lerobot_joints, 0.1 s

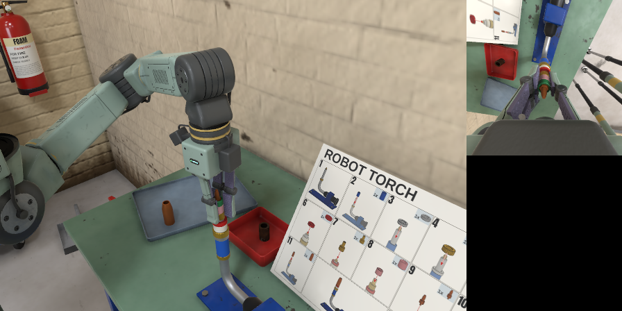R joints -7 104 65 119 65 104 157, 437 -306 233, 0 0 -100, -100 9 0, 17. Torso joints 618. Base. Camera -3 -650 673, 71 49 -51, 53 -84 -7
{"j1.pos": -7.2, "j2.pos": 103.6, "j3.pos": 64.7, "j4.pos": 119.3, "j5.pos": 64.8, "j6.pos": 104.4, "j7.pos": 156.8, "grip.pos": 14, "t1.pos": 617.6, "forward.pos": 0.0, "left.pos": 0.0, "turn_left.pos": 0.0}

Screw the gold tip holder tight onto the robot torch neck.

{"j1.pos": -7.4, "j2.pos": 103.7, "j3.pos": 64.6, "j4.pos": 119.5, "j5.pos": 65.1, "j6.pos": 104.1, "j7.pos": 156.4, "grip.pos": 26, "t1.pos": 617.6, "forward.pos": -0.1, "left.pos": 0.0, "turn_left.pos": 0.0}
